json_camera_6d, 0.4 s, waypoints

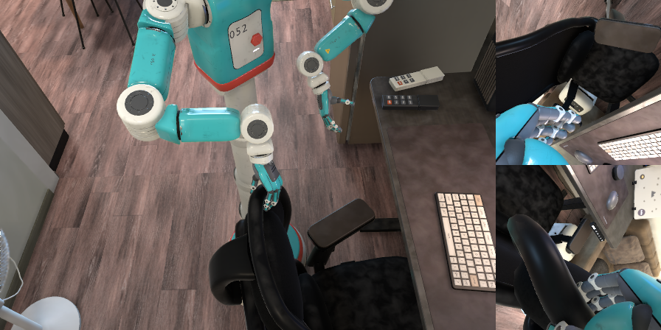R 22 62 803, -44 68 59, 82 57 -5, 21, tips 14 18 82, 15 49 83, 7 48 84, -7 52 81, -18 56 73. L 246 -125 1014, 91 38 15, 41 -87 -28, 61, tips 10 5 82, 14 -66 83, 3 -67 83, -8 -67 80, -19 -66 69. Camera 1936, -10 -59 -80
{"right": {"position": [0.022, 0.062, 0.803], "rotation": [0.368, -0.462, 0.807, 0.820, 0.571, -0.047], "gripper": 0.021, "thumb": [0.014, 0.018, 0.082], "index": [0.015, 0.049, 0.083], "middle": [0.007, 0.048, 0.084], "ring": [-0.007, 0.052, 0.081], "little": [-0.018, 0.056, 0.073]}, "left": {"position": [0.246, -0.125, 1.014], "rotation": [-0.023, -0.321, 0.947, 0.406, -0.869, -0.284], "gripper": 0.061, "thumb": [0.010, 0.005, 0.082], "index": [0.014, -0.066, 0.083], "middle": [0.003, -0.067, 0.083], "ring": [-0.008, -0.067, 0.080], "little": [-0.019, -0.066, 0.069]}}

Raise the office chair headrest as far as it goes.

{"right": {"position": [0.026, 0.052, 0.795], "rotation": [0.373, -0.457, 0.807, 0.818, 0.573, -0.053], "gripper": 0.029, "thumb": [0.014, 0.013, 0.081], "index": [0.015, 0.054, 0.082], "middle": [0.007, 0.052, 0.084], "ring": [-0.007, 0.057, 0.081], "little": [-0.018, 0.061, 0.072]}, "left": {"position": [0.249, -0.119, 1.046], "rotation": [0.173, -0.401, 0.900, 0.395, -0.808, -0.436], "gripper": 0.061, "thumb": [0.010, 0.005, 0.082], "index": [0.014, -0.066, 0.082], "middle": [0.003, -0.067, 0.083], "ring": [-0.008, -0.067, 0.080], "little": [-0.019, -0.066, 0.069]}}
